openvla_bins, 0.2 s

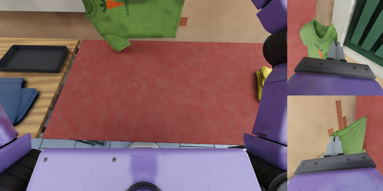R 169 -469 470, 1 -32 95, -1 95 32, 4. L -253 -472 473, 1 -32 95, 1 -95 -32, 4. Base. Head 0 62. Camera 588, 0 -47 -88

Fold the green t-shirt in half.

129 141 129 125 128 128 10 127 141 129 125 128 128 11 128 128 128 128 128
